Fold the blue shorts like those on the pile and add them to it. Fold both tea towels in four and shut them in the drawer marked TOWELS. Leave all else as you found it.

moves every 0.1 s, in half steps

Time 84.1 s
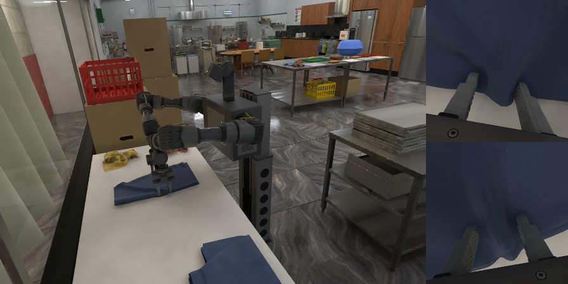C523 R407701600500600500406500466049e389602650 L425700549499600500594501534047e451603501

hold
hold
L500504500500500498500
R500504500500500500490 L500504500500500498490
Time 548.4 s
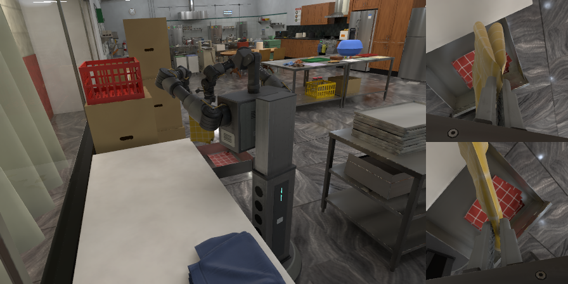C523 R488636694496597526527476593009e545548688 L458636703520596519528476593005e430565625

R500498497 L500498497 B500500449
B500500459
R497500498 L497500498 B500500469
B500500480
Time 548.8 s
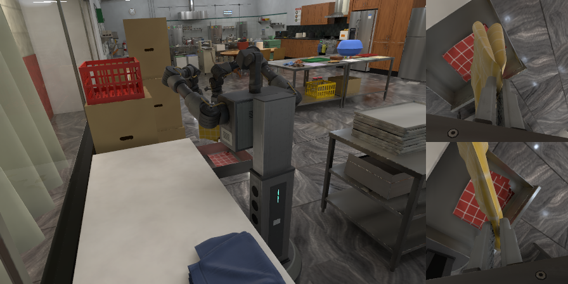C523 R501636700499596526537476590009e558548688 L472636713522596517538476589005e436565640

R497500498 L497500498 B500500491
L497498498
hold
hold
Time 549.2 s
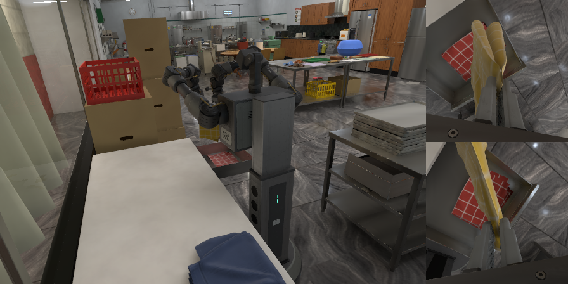C523 R501636701500596526538476589009e560548688 L472636713522596517538476589005e437565642

L500500500
hold
hold
hold
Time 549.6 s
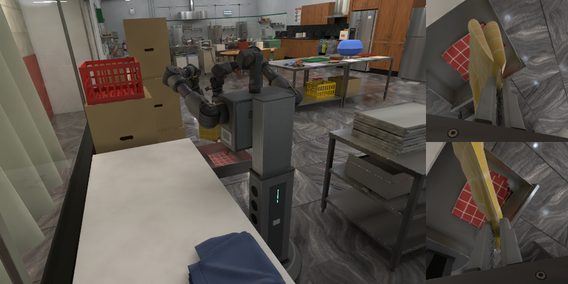C523 R501636701500596526538476589009e560548688 L472636713522596516538476589005e437565642

hold
hold
hold
hold
